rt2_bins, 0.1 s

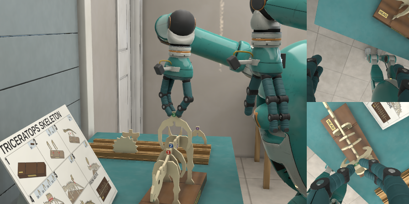R 436 21 261, 5 -3 -100, 58 -81 6, 10, tips 0 -13 146, 12 10 148, -12 19 147. L 312 297 299, -1 -1 -100, 0 -100 1, 126, tips 0 75 145, 12 -74 147, -12 -74 147. Base. Camera 689 1082 485, -18 -97 -18, -98 18 0

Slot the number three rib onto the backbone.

0 128 128 120 128 128 128 255 128 128 128 128 128 128 128 128 128 128 128 128 128 128 128 0 128 128 128 128 128 128 128 128 128 128 128 128
